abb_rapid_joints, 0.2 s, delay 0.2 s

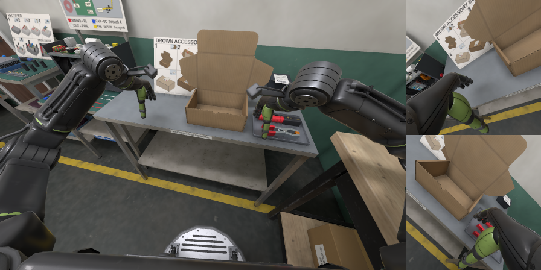R joints 84 51 -65 123 63 -96 66, 453 -179 130, 0 0 -100, 100 0 0, 96, tips 15 -12 123, 21 106 124, 4 106 125, -13 107 122, -28 104 102. L joints 69 45 -43 106 54 -98 41, 529 239 137, 0 0 -100, -100 0 0, 96, tips 15 12 123, 21 -106 124, 4 -106 125, -13 -107 122, -28 -104 102. Torso joints 280. Base. Camera 93 4 448, 68 3 -73, 5 -100 0
T_ROB_R: MoveAbsJ [84.0,50.6,-64.8,123.4,62.9,-95.9,65.5], vmax, fine, tool0;
T_ROB_R: g_MoveTo 96.0;
T_ROB_R: Set_thumb [14.9,-12.0,123.1];
T_ROB_R: Set_index [21.1,105.6,124.3];
T_ROB_R: Set_middle [3.9,106.3,125.3];
T_ROB_R: Set_ring [-12.6,106.7,121.6];
T_ROB_R: Set_little [-28.2,104.3,102.2];
T_ROB_L: MoveAbsJ [69.0,45.1,-42.9,105.6,54.0,-98.1,41.3], vmax, fine, tool0;
T_ROB_L: g_MoveTo 96.0;
T_ROB_L: Set_thumb [15.1,12.0,123.1];
T_ROB_L: Set_index [21.1,-105.7,124.2];
T_ROB_L: Set_middle [4.0,-106.2,125.3];
T_ROB_L: Set_ring [-12.5,-106.9,121.5];
T_ROB_L: Set_little [-28.1,-104.4,102.2];
Set_torso [279.7];
Set_base [0.0,0.0,0.0];

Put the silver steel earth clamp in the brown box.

T_ROB_R: MoveAbsJ [84.1,50.7,-64.6,124.1,63.1,-96.2,65.9], vmax, fine, tool0;
T_ROB_L: MoveAbsJ [69.0,45.4,-42.7,106.3,54.1,-98.4,41.7], vmax, fine, tool0;
Set_base [60.6,1.2,1.4];
